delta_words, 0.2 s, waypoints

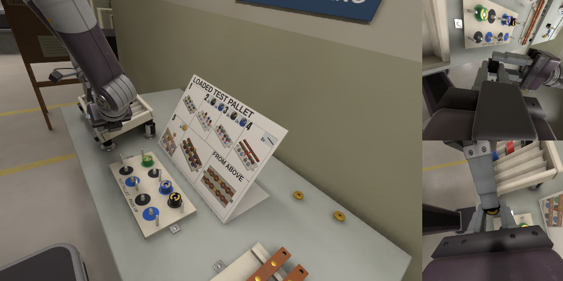R -268 351 535, -42 72 55, 80 1 60, 32. L -282 339 554, 43 69 -59, 41 -73 -55, 23. Base. Camera 514, 7 57 82, 99 -11 0

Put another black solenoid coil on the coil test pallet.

R right 0 tipaway 0 close 32 L left 1 near 1 tipaway 0 close 23 B500500500
